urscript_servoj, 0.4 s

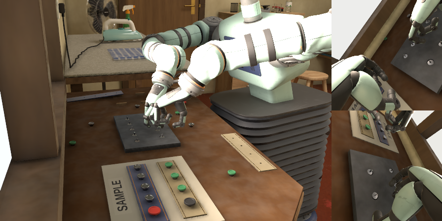R joints 103 16 -70 79 75 -83 80, 573 163 41, 0 -1 -100, 85 52 0, 36, tips 12 6 93, 12 72 94, 6 37 62. L joints 116 91 -104 106 105 -44 27, 600 305 84, 0 0 -100, -91 42 0, 11, tips 15 -23 90, 15 -56 92, 5 -37 62. Torso joints 102. Base. Camera 926 990 406, -40 -85 -34, -91 42 0
servoj([1.7900, 0.2787, -1.2155, 1.3704, 1.3154, -1.4565, 1.3989]) # right
rq_move(142) # right
set_thumb([0.012, 0.006, 0.093]) # right
set_index([0.012, 0.072, 0.094]) # right
set_middle([0.006, 0.037, 0.062]) # right
servoj([2.0289, 1.5934, -1.8122, 1.8516, 1.8369, -0.7593, 0.4657]) # left
rq_move(221) # left
set_thumb([0.015, -0.023, 0.090]) # left
set_index([0.015, -0.056, 0.092]) # left
set_middle([0.005, -0.037, 0.062]) # left
set_torso([0.102])
set_base([0.000, 0.000, 0.0000])

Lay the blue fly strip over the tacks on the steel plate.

servoj([1.6984, 0.5402, -1.1317, 1.5612, 1.4205, -1.3642, 1.0769]) # right
rq_move(145) # right
set_thumb([0.012, 0.007, 0.094]) # right
servoj([2.0285, 1.5937, -1.8123, 1.8514, 1.8373, -0.7589, 0.4648]) # left
set_thumb([0.015, -0.022, 0.091]) # left
set_index([0.015, -0.055, 0.092]) # left
set_base([0.000, 0.000, 0.0001])
